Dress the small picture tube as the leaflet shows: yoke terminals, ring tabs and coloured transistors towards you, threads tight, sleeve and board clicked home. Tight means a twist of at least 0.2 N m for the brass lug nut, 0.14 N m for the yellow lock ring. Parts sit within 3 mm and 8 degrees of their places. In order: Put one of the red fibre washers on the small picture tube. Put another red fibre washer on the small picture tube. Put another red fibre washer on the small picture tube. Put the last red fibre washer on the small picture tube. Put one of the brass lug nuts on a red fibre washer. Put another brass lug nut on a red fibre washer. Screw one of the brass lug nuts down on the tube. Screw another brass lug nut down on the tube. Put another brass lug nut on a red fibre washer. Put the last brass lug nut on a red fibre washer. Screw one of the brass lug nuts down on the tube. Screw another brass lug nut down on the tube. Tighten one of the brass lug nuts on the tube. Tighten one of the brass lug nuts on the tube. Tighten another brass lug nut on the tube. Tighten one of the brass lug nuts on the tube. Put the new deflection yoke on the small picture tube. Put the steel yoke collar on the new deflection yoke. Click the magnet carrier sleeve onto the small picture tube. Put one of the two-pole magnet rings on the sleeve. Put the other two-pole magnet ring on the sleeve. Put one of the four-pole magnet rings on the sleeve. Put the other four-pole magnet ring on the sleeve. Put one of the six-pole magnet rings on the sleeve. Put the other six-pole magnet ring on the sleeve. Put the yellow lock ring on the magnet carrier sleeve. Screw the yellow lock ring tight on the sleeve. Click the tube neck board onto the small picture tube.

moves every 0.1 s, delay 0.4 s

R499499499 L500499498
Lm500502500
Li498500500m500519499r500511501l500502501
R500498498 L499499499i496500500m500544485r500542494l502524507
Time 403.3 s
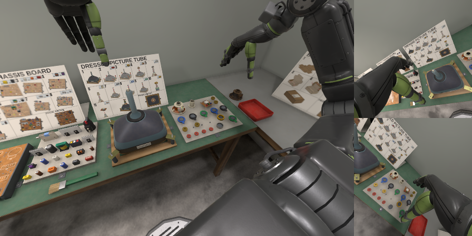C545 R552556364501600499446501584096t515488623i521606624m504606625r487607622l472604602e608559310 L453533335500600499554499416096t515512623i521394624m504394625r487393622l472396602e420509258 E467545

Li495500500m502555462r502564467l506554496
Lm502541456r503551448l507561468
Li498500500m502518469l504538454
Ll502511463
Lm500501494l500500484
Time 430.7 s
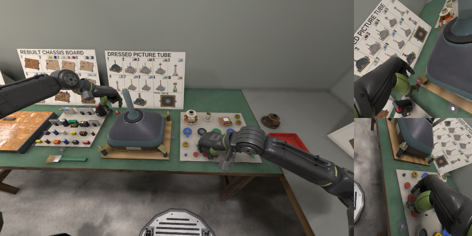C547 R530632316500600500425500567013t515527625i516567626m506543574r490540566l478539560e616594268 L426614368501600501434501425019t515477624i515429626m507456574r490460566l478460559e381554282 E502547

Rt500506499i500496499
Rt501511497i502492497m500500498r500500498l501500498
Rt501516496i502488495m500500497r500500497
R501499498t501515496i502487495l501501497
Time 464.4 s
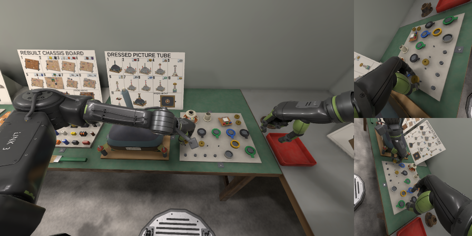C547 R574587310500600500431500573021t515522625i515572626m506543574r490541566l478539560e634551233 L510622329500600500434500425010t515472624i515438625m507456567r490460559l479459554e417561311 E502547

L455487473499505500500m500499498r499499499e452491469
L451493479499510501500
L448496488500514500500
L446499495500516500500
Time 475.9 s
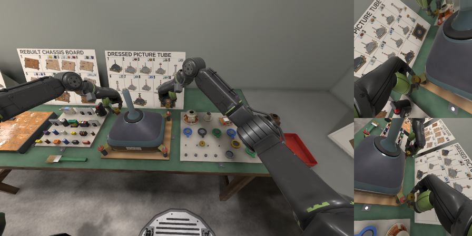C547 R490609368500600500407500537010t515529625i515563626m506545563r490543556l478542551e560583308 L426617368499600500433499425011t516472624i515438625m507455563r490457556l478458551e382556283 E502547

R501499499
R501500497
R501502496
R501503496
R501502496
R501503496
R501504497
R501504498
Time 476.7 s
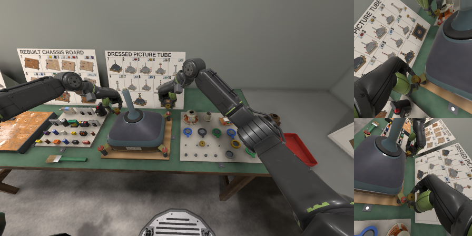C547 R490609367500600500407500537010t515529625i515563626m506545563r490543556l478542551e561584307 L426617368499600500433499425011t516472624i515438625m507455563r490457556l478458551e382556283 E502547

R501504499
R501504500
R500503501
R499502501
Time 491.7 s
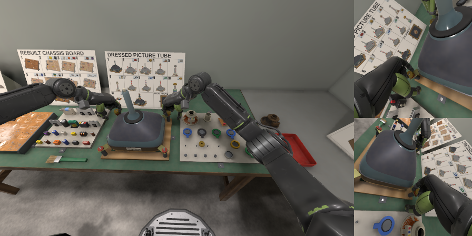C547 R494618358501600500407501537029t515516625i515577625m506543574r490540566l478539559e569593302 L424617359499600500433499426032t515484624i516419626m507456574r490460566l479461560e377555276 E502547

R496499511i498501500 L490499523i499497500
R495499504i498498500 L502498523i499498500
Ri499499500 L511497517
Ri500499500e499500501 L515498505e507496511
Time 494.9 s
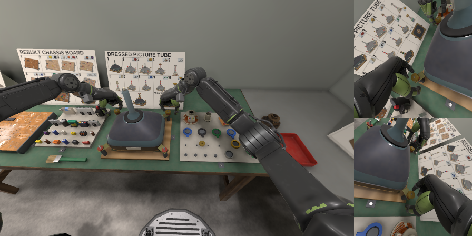C548 R492617365501600500407501537030t515516625i515578625m506543574r490540566l478539559e563588305 L425617366499600500433499425029t515484624i516423625m507456574r490460566l479461560e381554281 E502547

R502481499 L501481498
R505471497i500495500 L500472492t500495500i500505500
R510467493t500505499i501495499 L499470483t500495499i501505499
R522468486500502500500t501516496i502484496m500500498r500500498l501501498 L497477467500501500500t501485497i502515497m500500497r500499498l500499498
R534471480500505500500t500506499i501494499m499500500r500500499l501500500 L496488453500503500500t500495499i501506499m500500499r500500499l500500499
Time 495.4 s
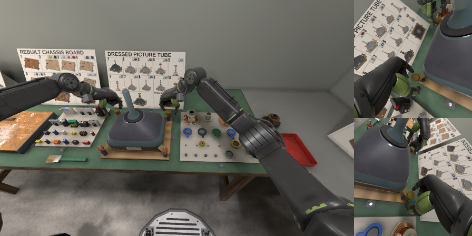C548 R492616365501600500407501537028t515517625i515577625m506543574r490540566l478539559e563588305 L425616366499600500433499425029t515483624i515423625m507456574r490460566l479461560e381554281 E502547

R542475476500506500500t500513497i501488497m500500498r500500498l500500498 L495495446500503500500t499503501i499496501m500500501r500500501l500500501
R544478474500505500500t499491502i499509502m500500502r500500501l500500501 L496498445499503500500r500500501l500500501
R545480475499505500500 L497500445499503499500
R545480475499505500500 L500500446499503499500t500502500
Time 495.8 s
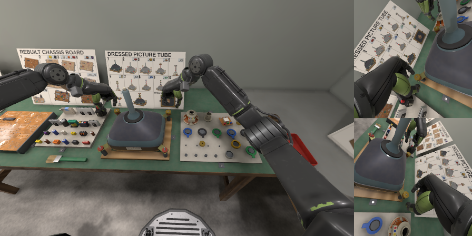C548 R499602362501600501408501540009t516529623i516564623m506543573r490540565l479539558e572584305 L424605356499600500433500426010t516471623i516436624m507456573r490460565l479461559e374552268 E502547

R545480475499505500500i499504501l500500501 L510500448499504500500
R545479475499505500500 L523500452499505500500
R545479475499505500500 L537500465500506500500
R545480475499505500500 L548500478500506500500
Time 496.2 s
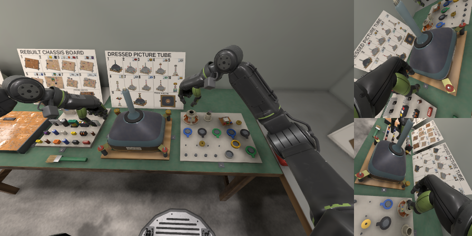C547 R515593353501600501411500546015t515526624i516568624m506543574r490540565l479539559e584585302 L422604336499600501430500429019t515477624i515429625m507456575r490460566l479461560e369554253 E502547

R545480475499505500500 L554500489499506500500
R545480475499506500500e517495487 L555499496499506500500e508489545
R544479475499506500500e533486473 L555499498499505500500
R545480475500505500500e543473462 L555498498500505500500
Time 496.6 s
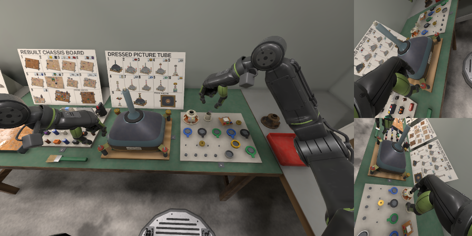C547 R534584343500600501415500553021t515522624i515572625m506543575r490540566l478539560e599583295 L430604317500600501425500434020t515478624i515429625m507456575r490460566l479461560e367557242 E502547

R546478474500505500500e538475460 L556499497
R544479474499505501500 L556499498e529492556
R543479474499505500500 L555499499500496499500e537495556
R543479475500505500500 L554500501500491499500e545494555
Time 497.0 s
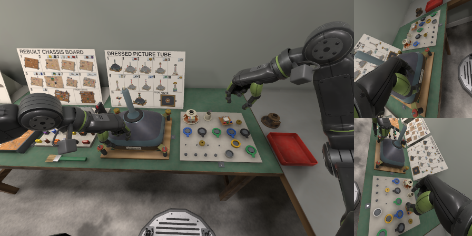C547 R552575332500600500420500560021t515522624i515572625m506543575r490540566l478539560e612579284 L454603314499600500420499440020t515478624i515429625m507456575r490460566l479461560e370551260 E502547

R540480477500505500500 L554500504501489499500e552494552
R536483479499504500500e517478460 L553501508501490499500e557498546
R529486482499503500500e514478463 L552503514500492500500e557499539
R522487486500503500500 L550506517500493500500e556503532
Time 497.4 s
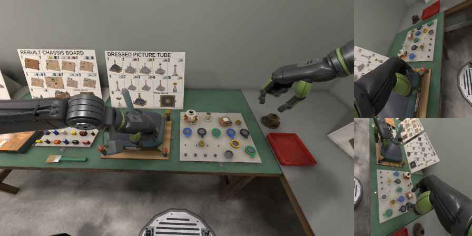C547 R572566321500600501425500566021t515522624i515572625m506543575r490540566l478539560e625571268 L477604313499600500419499441020t515478624i515429625m507456575r490460566l479461560e383547285 E502547

R514491490500502500500e505492483 L548510519501494499500e553508525
R509493493 L545514520501495499500e548511519
R505497496500501499500e501500494 L538521518e542513513
R502497498e500499499 L532525515
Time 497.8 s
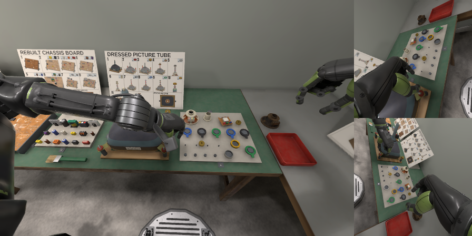C547 R587559312500600500429500571021t515522624i515572625m506543575r490540566l478539560e632563251 L501605317499600500428499430020t515478624i515429625m507456575r490460566l479461560e407545305 E502547

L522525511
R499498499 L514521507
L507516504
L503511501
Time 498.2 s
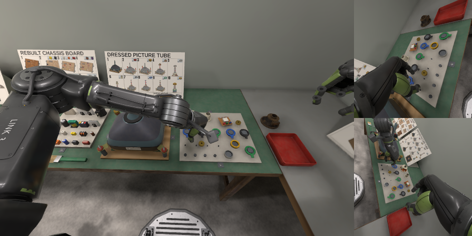C547 R592557309500600501431499572021t515522624i515572625m506543575r490540566l478539560e633560246 L521612325499600500433499425020t515478624i515429625m507456575r490460566l479461560e428549314 E502547

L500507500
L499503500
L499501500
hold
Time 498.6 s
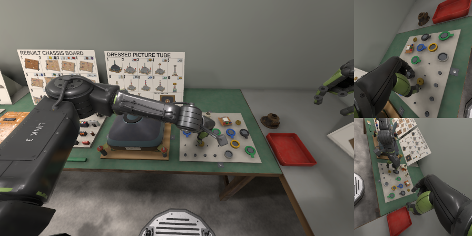C547 R593557309500600501431500573021t515522624i515572625m506543575r490540566l478539560e633560245 L529622329499600500433499425020t515478624i515429625m507456575r490460566l479461560e437557316 E502547

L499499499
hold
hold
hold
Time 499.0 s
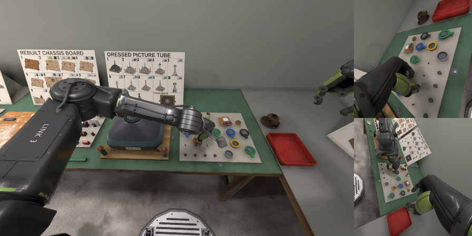C547 R593557309500600501431500573021t515522624i515572625m506543575r490540566l478539560e633560245 L529624329500600500433500425020t515478624i515429625m507456575r490460566l479461560e437557316 E502547

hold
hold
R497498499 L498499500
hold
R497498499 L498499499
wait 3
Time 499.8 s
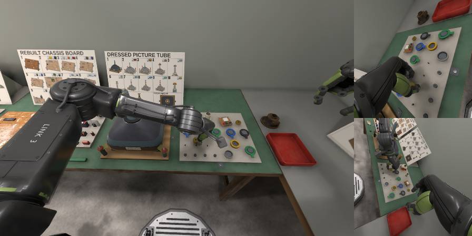C547 R593557309500600501431500573021t515522624i515572625m506543575r490540566l478539560e633560246 L529624329500600500433500425020t515478624i515429625m507456575r490460566l479461560e437557316 E502547

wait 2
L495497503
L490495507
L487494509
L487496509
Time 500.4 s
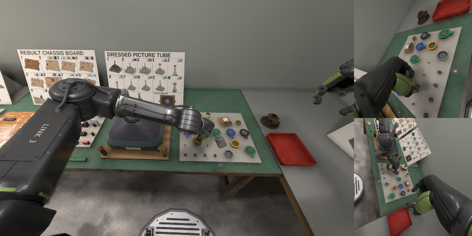C547 R592557309500600501431500573021t515522624i515572625m506543575r490540566l478539560e633561246 L528624329500600500433500425020t515478624i515429625m507456575r490460566l479461560e437557316 E502547

L490499507
L494503504
L497504501
L498502500
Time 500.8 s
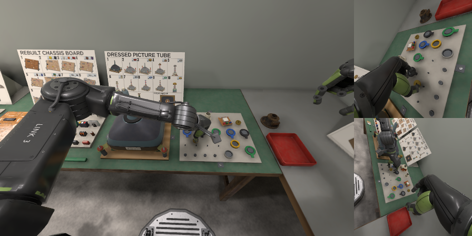C547 R592557309500600501431500573021t515522624i515572625m506543575r490540566l478539560e633561246 L525622332500600500433500425020t515478624i515429625m507456575r490460566l479461560e433556315 E502547

hold
hold
hold
hold
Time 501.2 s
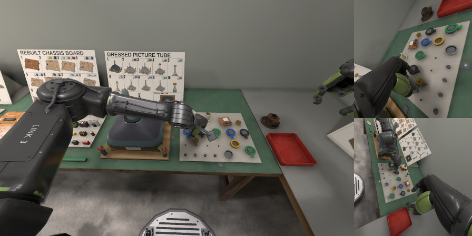C547 R592557309500600501431500573021t515522624i515572625m506543575r490540566l478539560e633561246 L523624334500600500433500425020t515478624i515429625m507456575r490460566l479461560e431557315 E502547

hold
L499507499
L499514499
L499515499500500499500
L499511499e501506500
L498507499e501502500
L499503499t500495500i500505500
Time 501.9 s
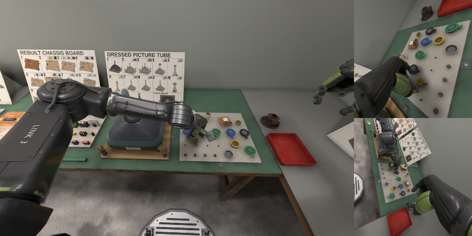C547 R592557309500600501431500573021t515522624i515572625m506543575r490540566l478539560e633561246 L522626334500600500433500425020t515478624i515429625m507456575r490460566l479461560e431559315 E502547

L499502499
Lt500495500i500505500
Lt500496500i500505500
Lt500496500i500505500
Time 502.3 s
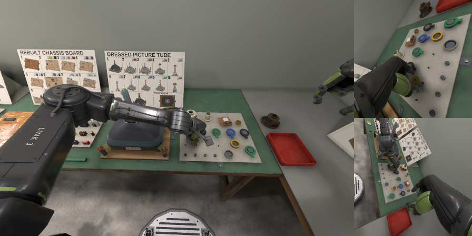C547 R592557309500600501431500573021t515522624i515572625m506543575r490540566l478539560e633561246 L522630334500600500433500425020t515478624i515429625m507456575r490460566l479461560e431561314 E502547

Lt500501500i500503500
Lt501496499i501505499m499500499
Lt501490497i502510497m500500497r500500497l500500497
Lt501485496i502514496l501500497
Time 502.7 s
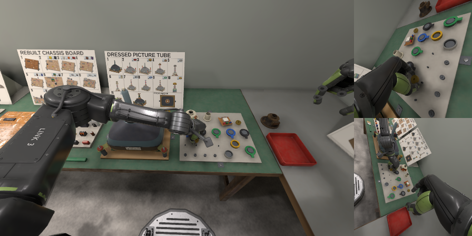C547 R592557309500600501431500573021t515522624i515572625m506543575r490540566l478539560e633561246 L522631334500600500433500425012t515472624i515434626m507456575r490460566l479461560e431562314 E502547

Li502513496m500500497r500500497
Lt501485496i502514495m500500497r500500497l501499498
L500498499m500500497l501499498
L500491499t502485496i502513496m500500497r500500497l500500498
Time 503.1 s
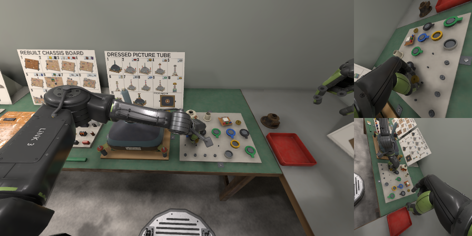C547 R592557309500600501431500573021t515522624i515572625m506543575r490540566l478539560e633561246 L522631334500600500433500425010t515472624i516437625m507456572r490460564l479461557e431562314 E502547

L499482499m500500497r500500497l500500498
L497472499
L495464496m500500497r500499497l500499498
L488460490e486471496
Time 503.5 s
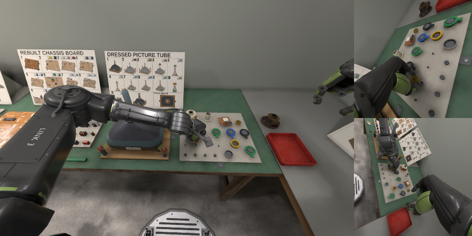C547 R592557309500600501431500573021t515522624i515572625m506543575r490540566l478539560e633561246 L522631334500600500433500425010t514472624i516437625m507456569r490460561l479460555e431562314 E502547

Re500500500 L478460484m500500497l500499498e480472493
L468469477e469480489
R499498499500500500500 L460479472t503485496m500499498r499499499l500499499e462486485
L455488471
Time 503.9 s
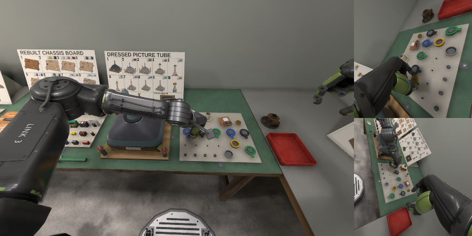C547 R592556309500600501431500573021t515522624i515572625m506543575r490540566l478539560e633560246 L521618333501600500433500425010t514471624i516437625m507456566r490459558l479459553e429555314 E502547

R499500500 L454491472
R498505504500501500500 L452494475499505501500r500498499
R496511509 L450495481499510501500
R495518515500502500500 L447498488499513500500e446500451
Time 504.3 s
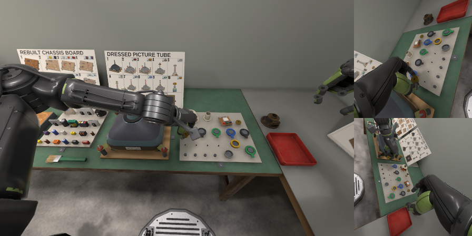C547 R592556309500600500431500573021t515522624i515572625m506543575r490540566l478539560e633560247 L507606323501600501433501425010t515471624i516437625m507455563r490459557l478458551e416546310 E502547

R493524520500503500500 L446500495500515500500
R492530525500503500500 L446499500500511500500
R492535529500504500500 L446499503
R492538532501504500500 L446500504499497500500
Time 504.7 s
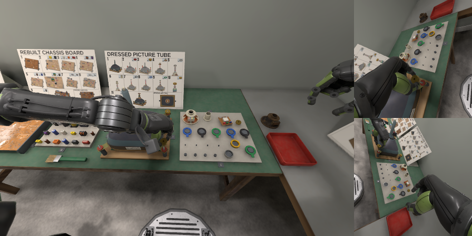C547 R592560312500600500432500573021t515522624i515572625m506543575r490540566l478539560e633561247 L486604314500600500427500432010t516471624i516437625m507455563r490457556l478458551e394545296 E502547

R492539533501504500500 L446501505500493500500
R492539532500504500500 L446501506500492501500
R491539532500504500500 L447500506500492501500
R491539532501505500500 L450500506500492500500
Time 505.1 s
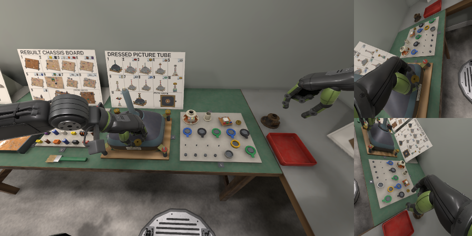C547 R589574324500600500436500577021t515522624i515572625m506543575r490540566l478539560e632566250 L463604314501600500419501441010t516471624i516437625m507455563r490457556l478458551e375549272 E502547

R492539532501505499500 L455501505500492500500
R492539533501504499500 L464502504500494501500
R492538533501503500500 L473504503499496501500
R493536530 L483506502499497500500
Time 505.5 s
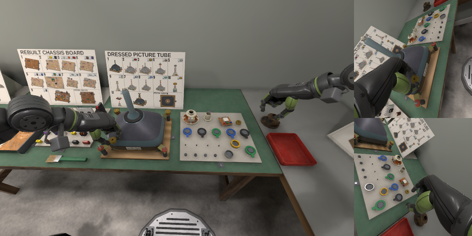C547 R585592338499600499441500580021t515522624i515572625m506543575r490540566l478539560e629576258 L440605317501600500427501431010t516471624i516437625m507455563r490457556l478458551e368555251 E502547

R494533527 L491506501
R495527521 L496505500
R496521516 L499503499
R498515509
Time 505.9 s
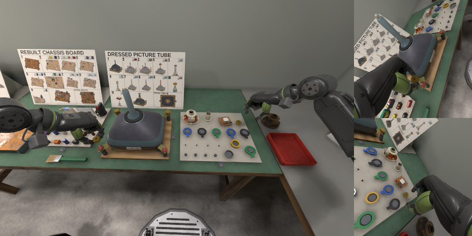C547 R581611353500600500445500583021t515522624i515572625m506543575r490540566l478539560e620587268 L425607318501600500433500425010t516471624i516437625m507455563r490457556l478458551e367558239 E502547

R499510504 L500499499
R500506501
R500503500
hold
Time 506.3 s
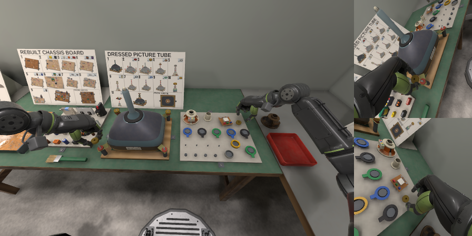C547 R580621360500600500445500583021t515522624i515572625m506543575r490540566l478539560e616590272 L424608319501600500434500425010t516471624i516437625m507455563r490457556l478458551e367558238 E502547

hold
hold
hold
hold
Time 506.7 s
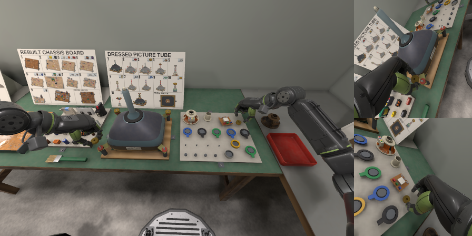C547 R579624361500600500445500583021t515522624i515572625m506543575r490540566l478539560e615592272 L424608319501600500434500425010t516471624i516437625m507455563r490457556l478458551e367558238 E502547

hold
R501499500
R502500500 L502499500
hold
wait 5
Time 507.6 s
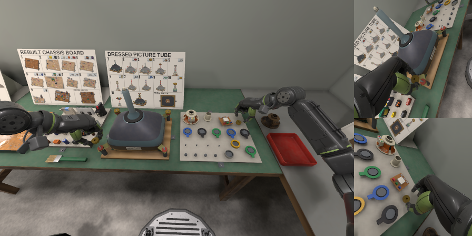C547 R580624361500600500445500583021t515522624i515572625m506543575r490540566l478539560e615592272 L424608319501600500434500425010t516471624i516437625m507455563r490457556l478458551e367558238 E502547

L501500498501500501500
L501501497
L501502497501500501500
L501502497501500501500
L502503497
L501504497
L500504497
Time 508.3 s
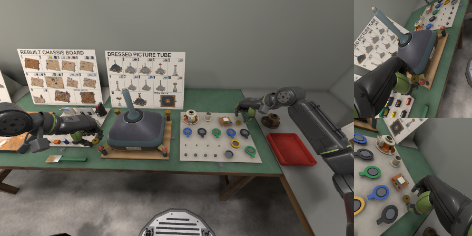C547 R580624361500600500445500583021t515522624i515572625m506543575r490540566l478539560e615592272 L424609318500600501434500425010t516471624i516437625m507455563r490457556l478458551e367558238 E502547

L500504498
L500504499
L500504501
L501503502
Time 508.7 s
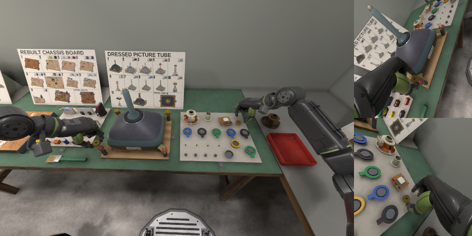C547 R580624361500600500445500583021t515522624i515572625m506543575r490540566l478539560e615592272 L425611317499600501434500425010t516471624i516437625m507455563r490457556l478458551e367558237 E502547

L501502502
L500503501
L500504500
L500504499
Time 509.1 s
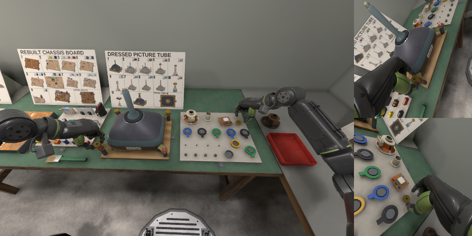C547 R580624361500600500445500583021t515522624i515572625m506543575r490540566l478539560e615592272 L425613317499600501434500425010t516471624i516437625m507455563r490457556l478458551e367558237 E502547

L500503499
L500503499t503485496
L500503499
L500503499
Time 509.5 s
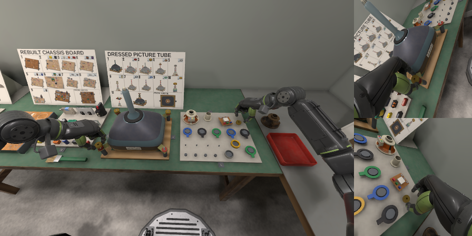C547 R580624361500600500445500583021t515522624i515572625m506543575r490540566l478539560e615592272 L425615318499600501434500425010t516471624i516437625m507455563r490457556l478458551e367558238 E502547

L500499499
hold
hold
hold
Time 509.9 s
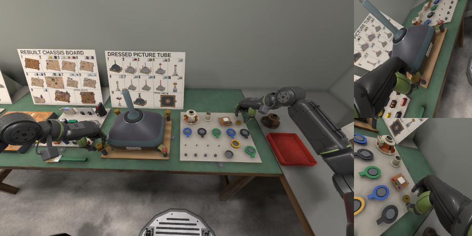C547 R580624361500600500445500583021t515522624i515572625m506543575r490540566l478539560e615592272 L425616318499600502434501425010t516471624i516437625m507455563r490457556l478458551e367558238 E502547

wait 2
R500507500
R499514501
R499515501
R499512500
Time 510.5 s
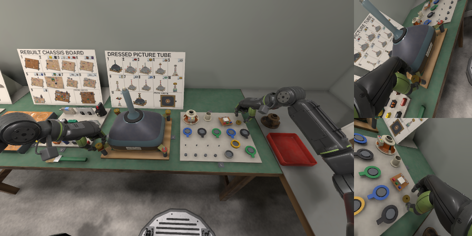C547 R580624361500600500445500583021t515522624i515572625m506543575r490540566l478539560e615592272 L425616318499600501434500425010t516471624i516436625m507455563r490457556l478458551e367558238 E502547

R500508500
R500504500t500505500i500495500
R500502500
Rt500505500i500495500
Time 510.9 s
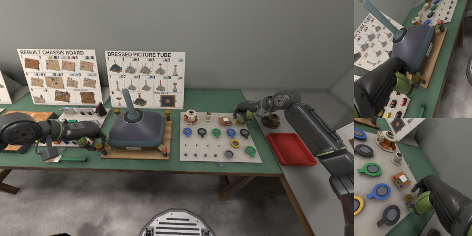C547 R579629361500600500445500583021t515522624i515572625m506543575r490540566l478539560e614594272 L425616318499600501434500425010t516471624i516436625m507455563r490457556l478458551e367558238 E502547

Rt500504500i500495500
Rt500504500i500495500
Rt500504500i500495500
Rt500502499i500496499m500500499
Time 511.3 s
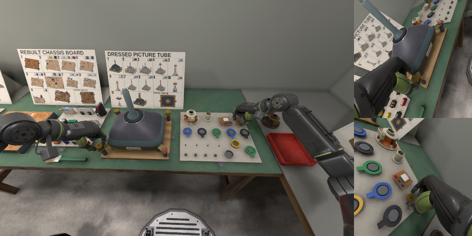C547 R579632362500600500445500583015t515526624i515568625m506543575r490540566l478539560e614595271 L425616318499600501434500425010t516471624i516436625m507455563r490457556l478458551e367558238 E502547

Rt500508498i501491497m500500498r500500498l501500498
Rt501513496i502487495m500500497r500500497
Rt501515496i502487496m500500497l501500497
Rt502516496m500500497r500500497
R501498499m500500497r500500497l501500497
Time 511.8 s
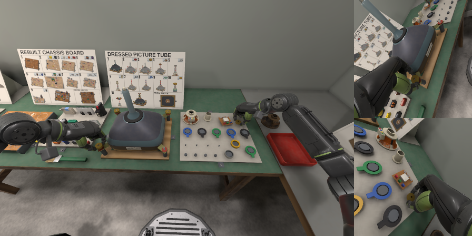C547 R579631362500600500445500583011t515528625i515565626m506543574r490540566l478539560e614595271 L425616318499600501434500425010t516471624i516436625m507455563r490457556l478458551e367558238 E502547

R500490499500498500500i502487496m500500497r500500497
R500481499500496500500t501514496i502486496m500500497r500500497l500500498
R499470499500494500500m500500497r500500497l500500498
R495463496500492500500
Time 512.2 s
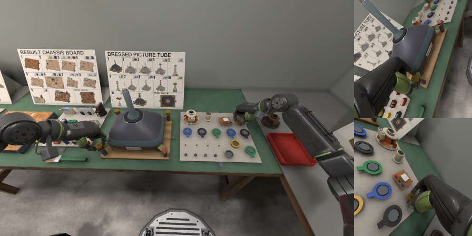C547 R579632362500600500445500583010t515529624i515563625m506544571r490540563l479539557e614595271 L425616318499600501434500425010t516471624i516436625m507455563r490457556l478458551e367558238 E502547

R484459491500491500500m500500497r500501498l500501498
R472462486500491500500
R461473481
R454486477499498500500m500501498r499501499l500501499
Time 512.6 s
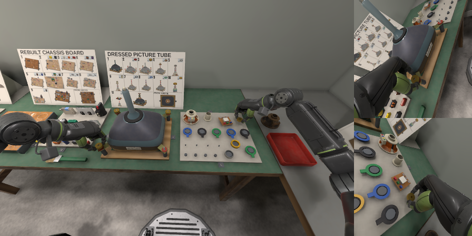C547 R579624361500600500440500580010t515529624i515564625m507544567r490540559l479539554e614592273 L425616318499600501434500425010t516471624i516436625m507455563r490457556l478458551e367558238 E502547

R451494475
R450497475
R449497475r500502499l500501499
R450497475
